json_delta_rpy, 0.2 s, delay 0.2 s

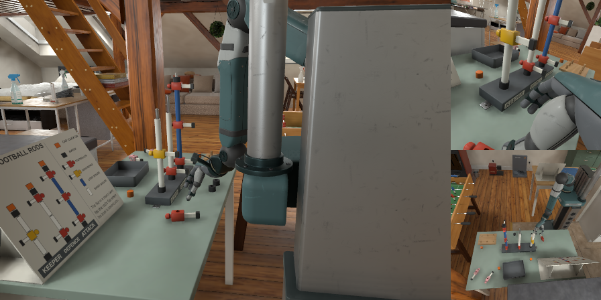R 395 411 85, -5 53 -85, 96 26 11, 57, tips 15 9 125, 21 80 125, 4 82 125. Base. Camera -554 165 504, 95 13 -28, 13 -99 0

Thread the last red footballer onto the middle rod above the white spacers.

{"arm": {"position": {"x": 2.7, "y": -4.0, "z": -2.6}, "rotation": {"roll": 2.2, "pitch": 2.4, "yaw": -2.9}, "grip": 0.47, "thumb": {"thumb_x": 0.0, "thumb_y": 2.0, "thumb_z": -1.0}, "index": {"index_x": 0.0, "index_y": -2.2, "index_z": -0.5}, "middle": {"middle_x": 0.0, "middle_y": -1.5, "middle_z": -0.5}}}
